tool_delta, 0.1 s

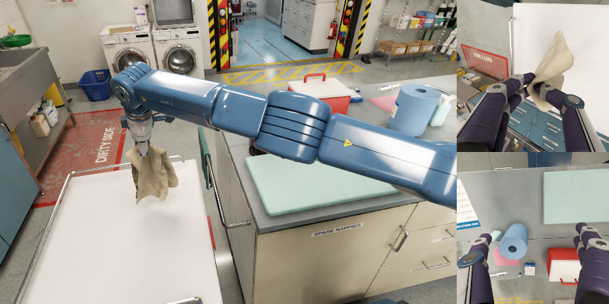R 741 254 855, 0 100 0, -98 0 -21, 126, tips 0 -75 146, 12 74 147, -12 74 147. L -245 408 587, -24 89 38, 24 43 -87, 0, tips 0 8 145, 12 -4 147, -12 -4 148. Camera 676, -2 59 80, 100 3 0

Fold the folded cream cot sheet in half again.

R500499500500500500500 L512504498497503503501t500475486i500519490m500522488
